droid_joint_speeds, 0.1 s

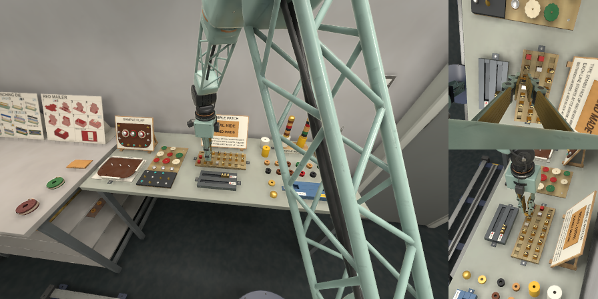R joints -30 35 106 0 38 -60, 676 373 85, 1 1 -100, 100 0 1, 16. Torso joints 21. Camera 64 219 660, 76 8 -65, 11 -99 0

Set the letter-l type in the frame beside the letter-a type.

[0.04, -0.22, 0.49, 0.00, -0.26, -0.04, 0.92, 0.000]
